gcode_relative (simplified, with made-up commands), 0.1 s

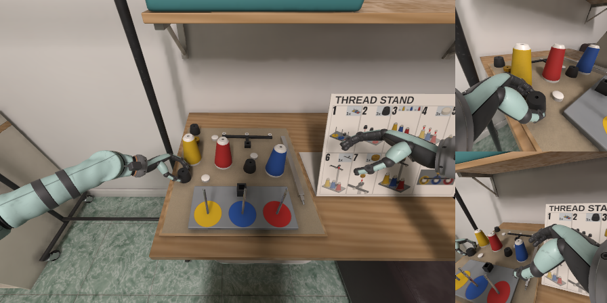R 459 -258 1005, 8 76 -64, 99 -11 0, 60, tips 13 3 105, 18 75 105, 3 76 105. L 566 145 813, -21 -74 -64, -96 27 0, 35, tips 13 -16 104, 18 -63 105, 3 -65 105. Base. Head 0 31. Camera 208 0 1273, 71 0 -71, 0 -100 0

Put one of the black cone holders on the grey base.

T1 G91 G1 X0.0 Y0.0 Z0.0 A0.0 B0.0 C0.0 S60.3
T2 G91 G1 X0.0 Y0.0 Z13.5 A0.0 B0.0 C-0.5 S19.0
